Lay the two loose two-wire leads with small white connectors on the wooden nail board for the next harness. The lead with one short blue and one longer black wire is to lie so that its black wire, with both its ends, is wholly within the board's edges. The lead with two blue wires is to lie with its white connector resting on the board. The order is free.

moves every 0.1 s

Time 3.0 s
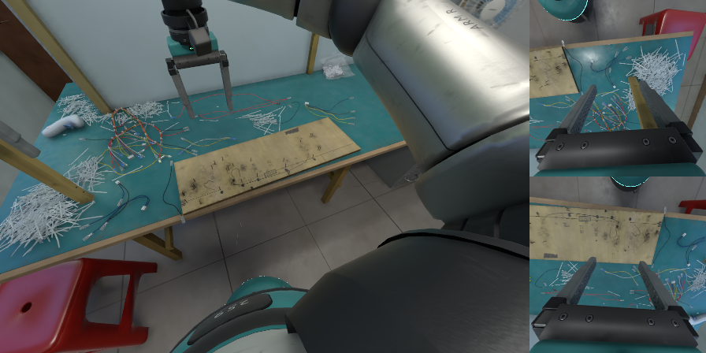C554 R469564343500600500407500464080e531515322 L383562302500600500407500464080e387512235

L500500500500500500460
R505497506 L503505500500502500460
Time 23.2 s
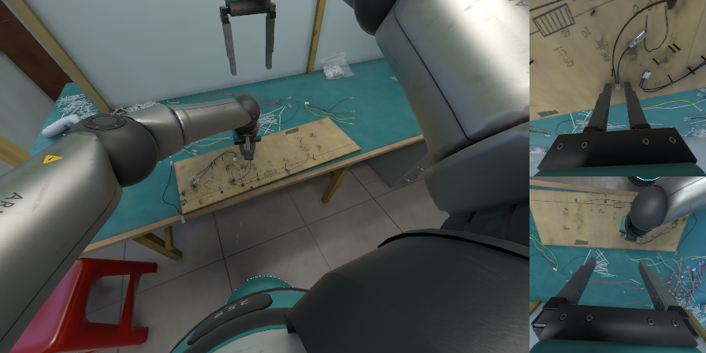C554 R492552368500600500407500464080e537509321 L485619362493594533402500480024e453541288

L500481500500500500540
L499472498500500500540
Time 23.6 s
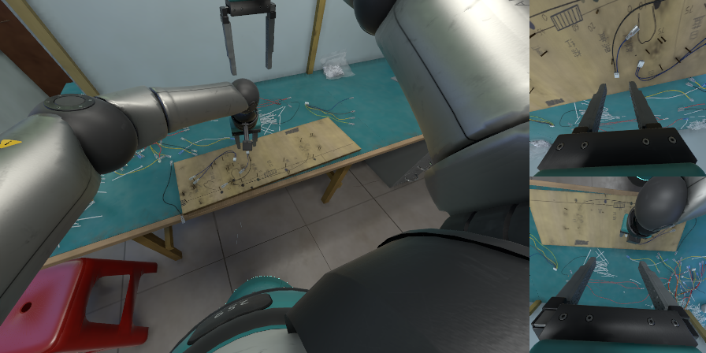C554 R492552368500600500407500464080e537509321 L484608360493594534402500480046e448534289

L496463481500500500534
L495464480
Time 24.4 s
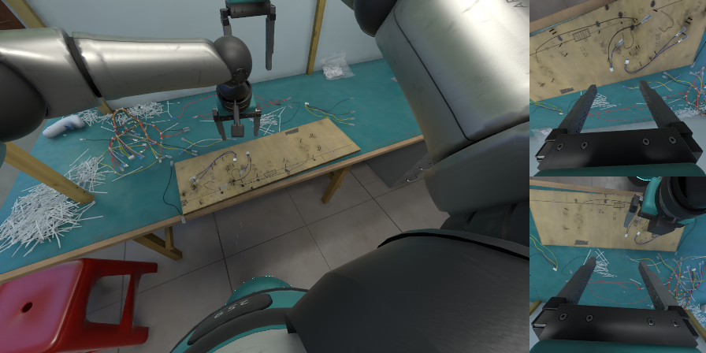C554 R492552368500600500407500464080e537509321 L482589349493594533402500480080e435521287

hold
hold
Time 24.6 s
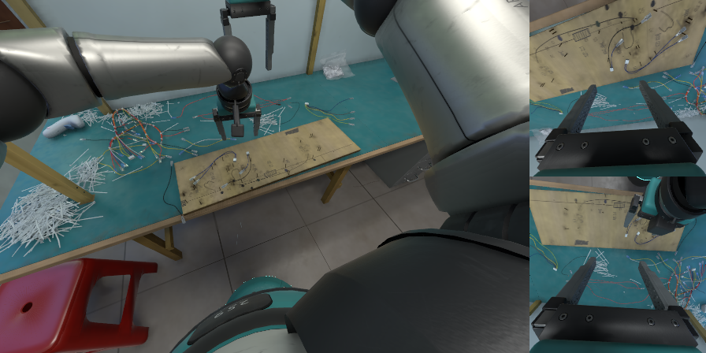C554 R492552368500600500407500464080e537509321 L482589349493594533402500479080e435521287

hold
hold
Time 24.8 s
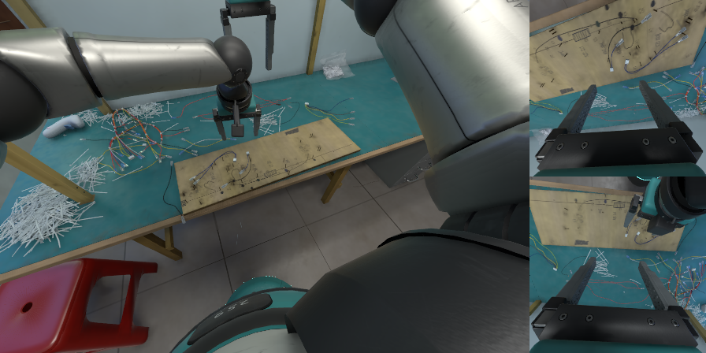C554 R492552368500600500407500464080e537509321 L482589349493594533402500479080e435521287

hold
hold
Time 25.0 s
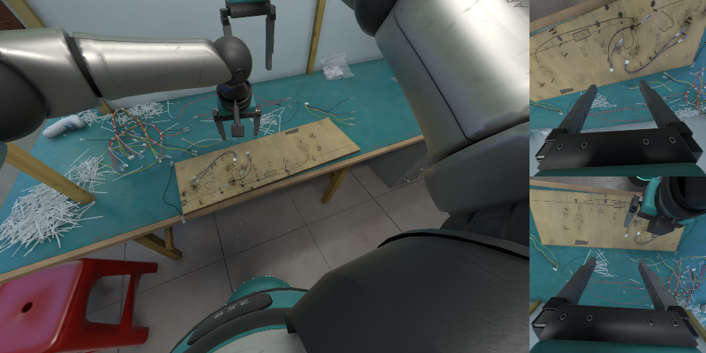C554 R492552368500600500407500464080e537509321 L482589349493594533402500479080e435521287

done
